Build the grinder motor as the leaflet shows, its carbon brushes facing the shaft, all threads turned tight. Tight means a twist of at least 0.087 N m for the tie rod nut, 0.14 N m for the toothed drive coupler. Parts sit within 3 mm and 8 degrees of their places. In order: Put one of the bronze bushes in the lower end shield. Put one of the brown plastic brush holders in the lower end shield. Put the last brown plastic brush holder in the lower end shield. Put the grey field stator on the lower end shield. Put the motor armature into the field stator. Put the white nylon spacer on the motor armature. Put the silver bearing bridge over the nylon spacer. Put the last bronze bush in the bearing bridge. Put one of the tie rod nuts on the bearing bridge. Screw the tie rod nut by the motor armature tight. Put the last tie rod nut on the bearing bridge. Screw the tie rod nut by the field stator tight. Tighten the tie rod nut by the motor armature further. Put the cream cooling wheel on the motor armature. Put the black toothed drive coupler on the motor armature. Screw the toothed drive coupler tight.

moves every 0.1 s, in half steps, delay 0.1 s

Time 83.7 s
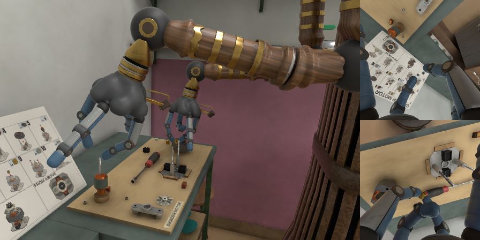C516 R503587499476597492405475480012t500491676i646500657m500522679r526500614e622502491 L456553385458591502587541473028t500524679i646500658m500476679r354500658e590502378

R516488499487532513500
R516488499485532513500
R516490499483530513500
R516492499483530513500
R514492499483530513500
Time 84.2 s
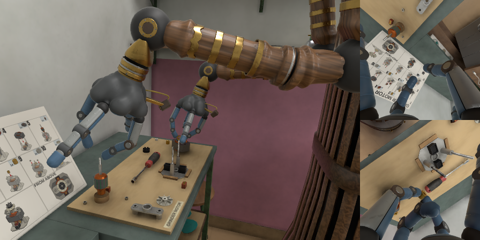C516 R506584499462592488408463513012t500491676i646500657m500522679r526500614e633499486 L456553385458591502587541473028t500524679i646500658m500476679r354500658e590502378

R514494499481530513500
R516496499479530513500
R516498499479528513500
R516500499479528511500
R516500499477528511500e527488488
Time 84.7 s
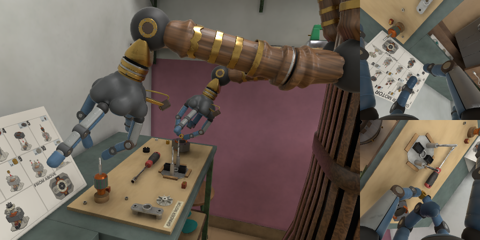C516 R509583498448584484420460545012t500491676i646500657m500522679r526500614e642496481 L456553385458591502587541473028t500524679i646500658m500476679r354500658e590502378

R516502499477526511500
R514504499477526511500
R516506499475526510500
R514506499475526510500
R514508501473526510500
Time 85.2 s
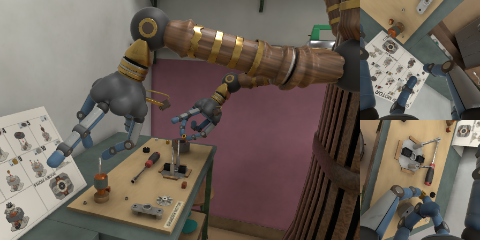C516 R512584498437575481439467572012t500491676i646500657m500522679r526500614e647493477 L456553385458591502587541473028t500524679i646500658m500476679r354500658e589502378

R514510499473524510500
R514510499473522510500
R514514499471522508500
R514518499471522508500
R512522499471520510500
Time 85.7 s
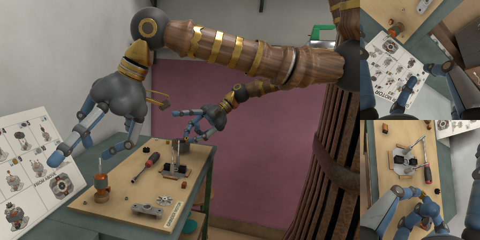C516 R515587498426563478459484590012t500491676i646500657m500522679r526500614e649492475 L456553385458591502587541473028t500524679i646500658m500476679r354500658e589502378

R510526499469520510500
R508534501471518508500
R506548500482510505500
R502558500
R500554498
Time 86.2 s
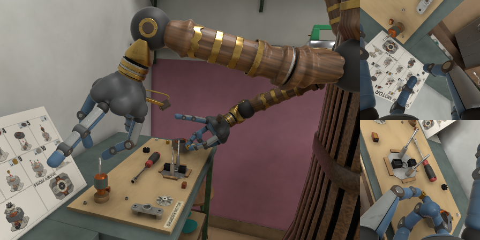C516 R516599498419554475471501596012t500491676i646500657m500522679r526500614e644495477 L457553385458591502587541473028t500524679i646500658m500476679r354500658e589502378

R502544498
R504532498
R502520500
R502514500
R502510500
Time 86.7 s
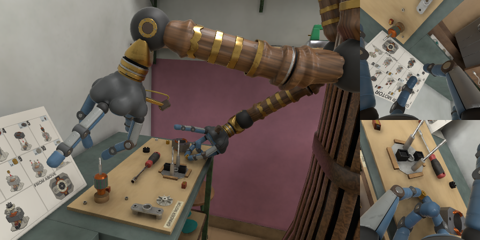C516 R516607497420554475471500596012t500491676i646500657m500522679r526500614e638497478 L456553385458591502587541473028t500524679i646500658m500476679r354500658e590501378

hold
hold
hold
Rt500495500m500503500
Rt500495501
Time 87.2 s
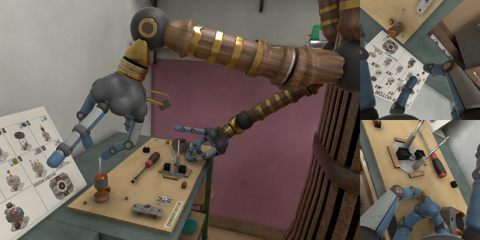C516 R516608498420554475471500596014t500489676i646500657m500523679r526500613e638497479 L456553385458591502587541473028t500524679i646500658m500476679r354500658e589502378

Rt500494501m500503500
Rt500494501m500503500
Rt500494501
Rt500494501
Rt500494501
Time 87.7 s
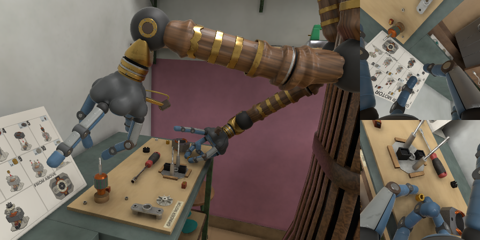C516 R516608498420554475471500596028t500479678i646500657m500527679r526500613e638497479 L456553385458591502587541473028t500524679i646500658m500476679r354500658e589502378

Rt500494501
Rt500497500
Rt500500499
hold
Rt500501498
Rt500501498
R502494500t500501499
R502486500t500502498
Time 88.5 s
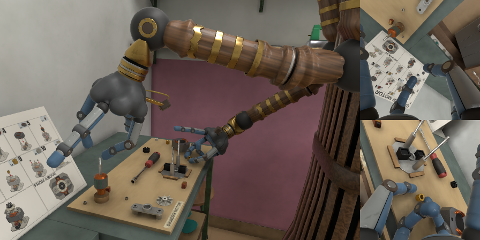C516 R516607498420554475471500596031t500476676i646500657m500527679r526500613e638497479 L456553385458591502587541473028t500524679i646500658m500476679r354500658e589502378

R502476498t500501499
R504468498t500501499
R504458500t500501499
R502448500502500500500
R500448498510494497500t500502498
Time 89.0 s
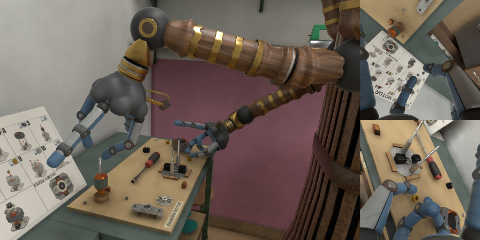C516 R516599498420555476471500596029t500479674i646500657m500527679r526500613e645494477 L456553385458591502587541473028t500524679i646500658m500476679r354500658e589502378

R500454500520486495500t500501500
R500464502528482496500t500499501
R498470502530480494500t500499500
R498474502529480492500t500500499
R500478504529478492500
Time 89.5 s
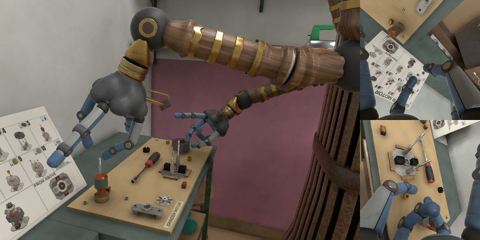C516 R516589498427564478457481588029t500479673i646500657m500527679r526500613e650492477 L456553385458591502587541473028t500524679i646500658m500476679r354500658e589502378

R500480504529478492500t500501499
R498480502527476492500t500502498
R498482502527476492500t500501499
R498482504527476492500t500499501
R500484504525474492500t500498502
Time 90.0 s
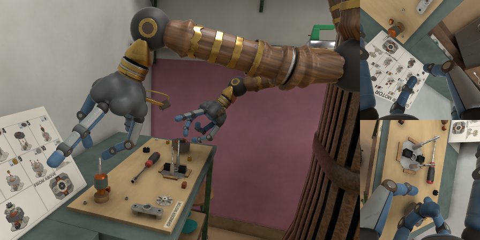C516 R515584499437575481437465569027t500481671i646500657m500527679r526500613e650492478 L456553385458591502587541473028t500524679i646500658m500476679r354500658e589502378

R498484502523474489500t500499501
R498486502523474489500t500501499
R498484504523472489500
R498486504523472489500t500501499
R498486504521472489500t500501499
